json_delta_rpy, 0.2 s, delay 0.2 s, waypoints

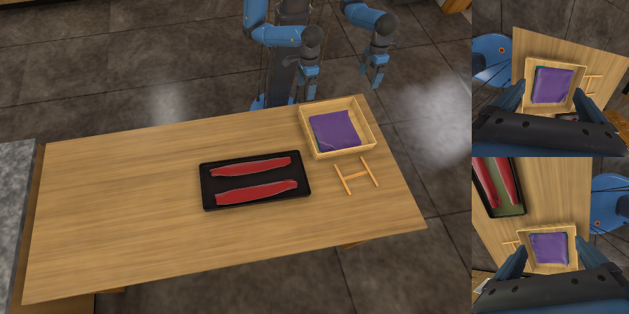R 353 -78 236, 26 3 -96, -96 -1 -26, 94. L 349 195 235, 27 0 -96, 96 1 27, 94. Base. Camera 1034 -481 1121, -44 6 -90, 18 98 -2

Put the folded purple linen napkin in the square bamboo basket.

{"right": {"position": {"x": -2.6, "y": -14.1, "z": 15.9}, "rotation": {"roll": -1.4, "pitch": -2.3, "yaw": 0.0}}, "left": {"position": {"x": -3.3, "y": 6.1, "z": 15.9}, "rotation": {"roll": 0.1, "pitch": -2.1, "yaw": 0.0}}, "base": {"forward": -0.6, "left": -0.5, "turn_left": 0.0}}
